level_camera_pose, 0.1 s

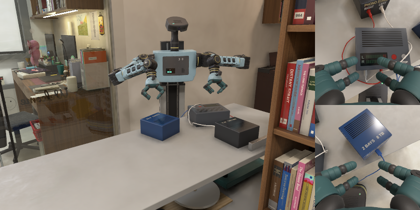R -29 407 1399, 8 86 -50, -98 -1 -18, 40, tips 19 -28 112, 19 28 112, -19 28 112, -19 -28 112. L 357 406 1494, -1 88 -48, -98 -9 -15, 35, tips 19 25 109, 19 -26 110, -19 -25 109, -19 26 110. Base. Camera 559, -1 30 95, 100 2 0
R493602600508586450402499482040t500500500i500500500m500500500r500500500 L589602623499588452402491485035t500500500i500500500m500500500r500500500 B500500500

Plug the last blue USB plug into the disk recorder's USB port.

done
